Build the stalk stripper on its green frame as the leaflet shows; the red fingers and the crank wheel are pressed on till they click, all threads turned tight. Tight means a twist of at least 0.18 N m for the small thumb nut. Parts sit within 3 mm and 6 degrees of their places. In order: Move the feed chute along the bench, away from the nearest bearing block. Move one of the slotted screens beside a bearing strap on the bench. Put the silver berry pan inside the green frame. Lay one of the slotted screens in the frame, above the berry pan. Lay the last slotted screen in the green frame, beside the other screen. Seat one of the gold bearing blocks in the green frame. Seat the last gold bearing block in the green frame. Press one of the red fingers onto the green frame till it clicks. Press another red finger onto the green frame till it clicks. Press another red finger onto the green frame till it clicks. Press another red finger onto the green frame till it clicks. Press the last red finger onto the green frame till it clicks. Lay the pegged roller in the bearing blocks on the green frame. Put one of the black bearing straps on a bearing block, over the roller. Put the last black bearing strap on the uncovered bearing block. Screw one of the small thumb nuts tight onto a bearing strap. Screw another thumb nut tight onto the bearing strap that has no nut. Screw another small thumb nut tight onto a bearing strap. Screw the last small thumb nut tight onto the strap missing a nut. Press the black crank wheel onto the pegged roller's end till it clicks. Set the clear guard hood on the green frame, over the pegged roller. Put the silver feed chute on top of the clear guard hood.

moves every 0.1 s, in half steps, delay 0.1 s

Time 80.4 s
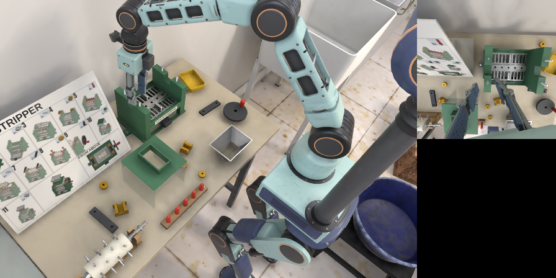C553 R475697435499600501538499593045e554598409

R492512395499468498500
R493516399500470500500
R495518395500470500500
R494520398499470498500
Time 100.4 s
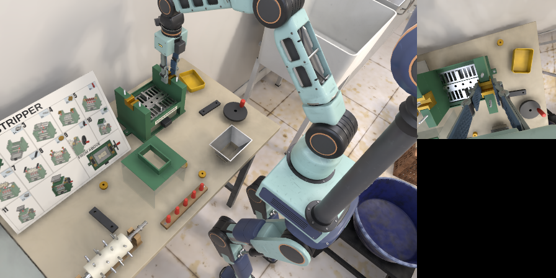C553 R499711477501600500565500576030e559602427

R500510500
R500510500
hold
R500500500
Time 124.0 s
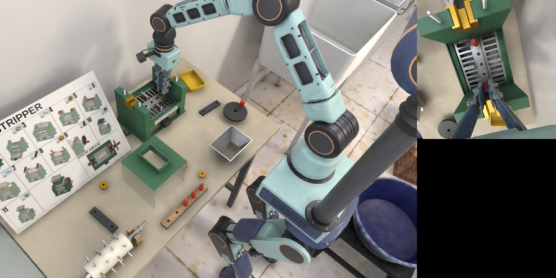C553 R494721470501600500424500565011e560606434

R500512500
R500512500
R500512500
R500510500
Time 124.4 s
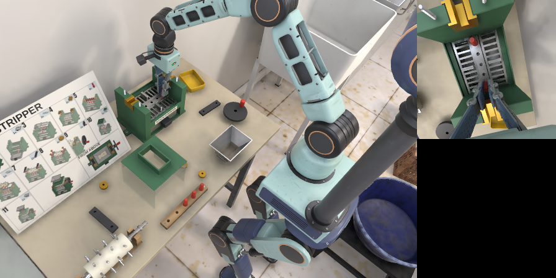C553 R494724470501600501424500565011e559607435

R499512498
R499516498
R500522500
R500526500
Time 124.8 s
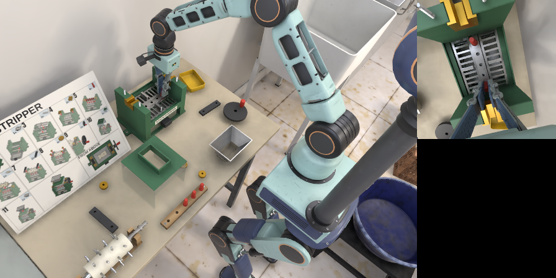C553 R494724471500600501424500565011e558608435

R499530498
R498502501
hold
R500500500
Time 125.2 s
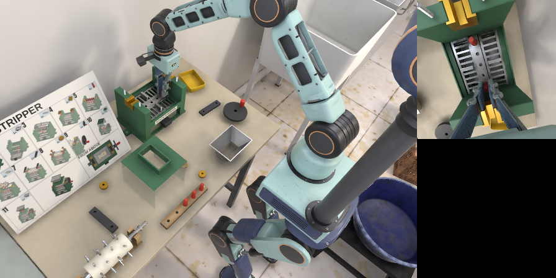C553 R494724471501600500424500565011e558608435

hold
hold
hold
R499500498500500500510
R499500498500500500509
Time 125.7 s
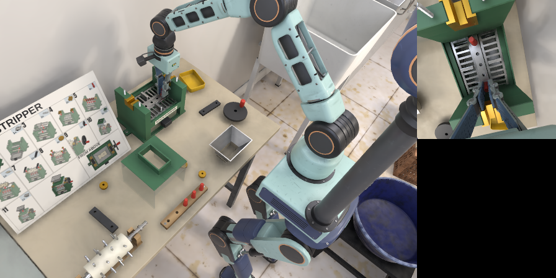C553 R494724471501600501424500565011e559608435

hold
hold
R500488500
R500464500
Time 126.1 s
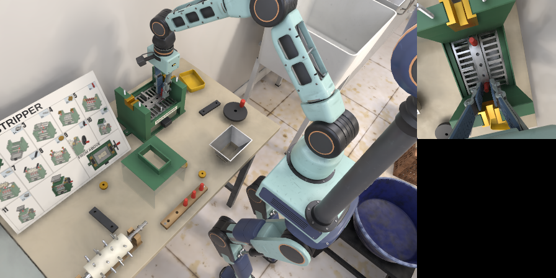C553 R493724470501600501424500565020e559607435

R500434500
R502412499
R504400488500500500506
R509404467
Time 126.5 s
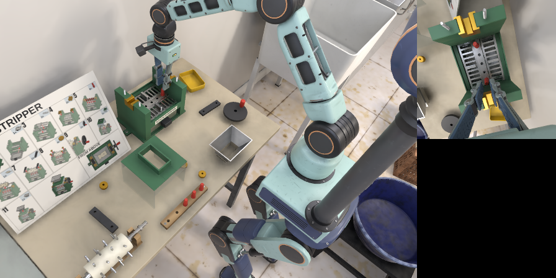C553 R493711470500600501424500565020e562603432

R516422441
R522450418
R525476404
R526492398
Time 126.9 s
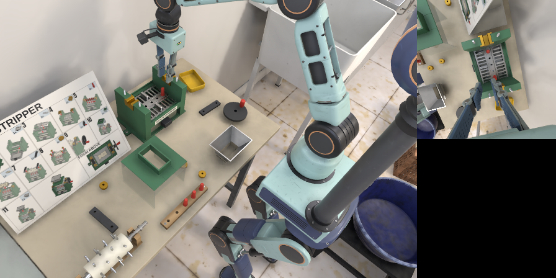C553 R497694456500600501424499565026e572590419

R526498398
R528500395
R528500395
R528500397
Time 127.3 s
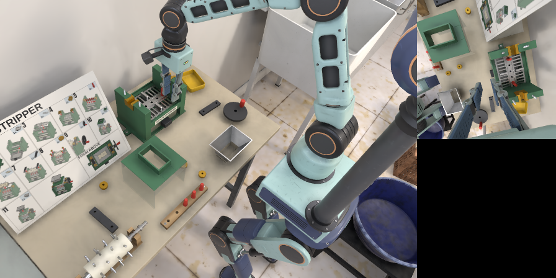C553 R502693436500600501424499566026e577585411

R527500396
R527500396
R528500397
R526500398
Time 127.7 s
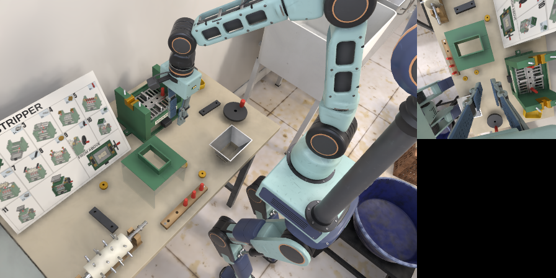C553 R508694413500600501425499566026e584580401

R527502396
R528506397
R527520403
R523544412
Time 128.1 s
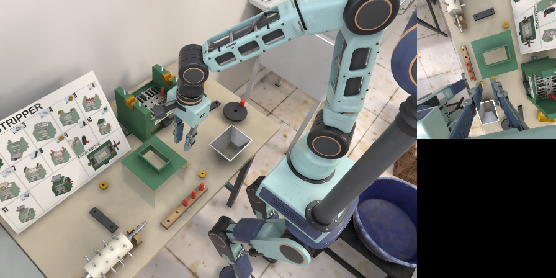C553 R514694391500600501424499566026e589578394

R519566427
R517580438497498499500
R513584451
R508580468
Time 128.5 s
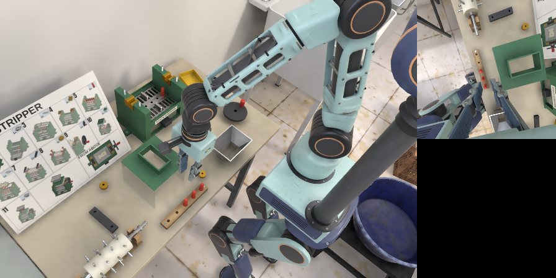C553 R518707374500600501424499565026e582580392

R504566485
R501546494
R499528498
R500516500
